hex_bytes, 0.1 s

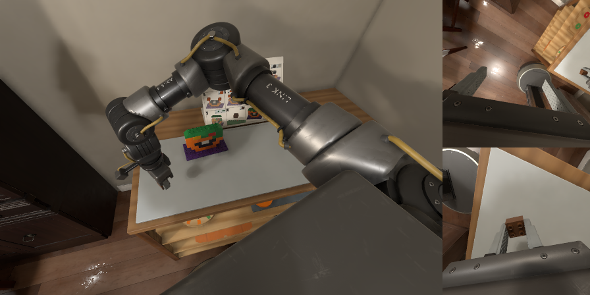R -202 532 289, 0 100 0, -74 0 68, 31. L -573 239 105, 0 100 0, 87 0 50, 110. Base. Head -30 50. Camera 614, 0 77 64, 100 0 0

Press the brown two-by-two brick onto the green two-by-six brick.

6D38537787FD802888FFF800800800800800800000800800800800800
